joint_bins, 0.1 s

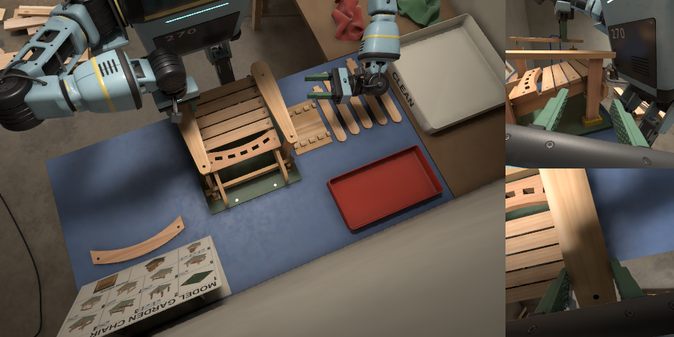R joints 134 38 -99 133 -73 82 92, 327 -127 249, 0 -1 -100, 0 -100 1, 55. L joints 82 72 -89 93 -11 85 -128, 352 276 173, -35 -94 -2, -92 34 -19, 60. Torso joints 451. Base. Camera 782 -126 1112, -25 13 -96, 38 93 3

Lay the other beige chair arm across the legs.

127 128 127 129 126 127 129 105 128 128 128 128 128 128 128 139 128 128 128 128
